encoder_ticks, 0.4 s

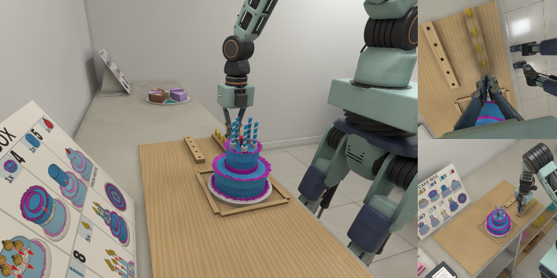R joints -7 44 -30 121 48 28 30, 415 -134 65, 0 0 -100, -100 1 0, 3. Torso joints 427. Base. Camera 708 508 383, -29 -87 -40, -95 31 2
1971,2543,1701,3422,2594,2369,2389,3,427,0,0,2048

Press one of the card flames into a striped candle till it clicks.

1838,2423,1568,3436,2462,2482,2524,0,427,0,0,2048
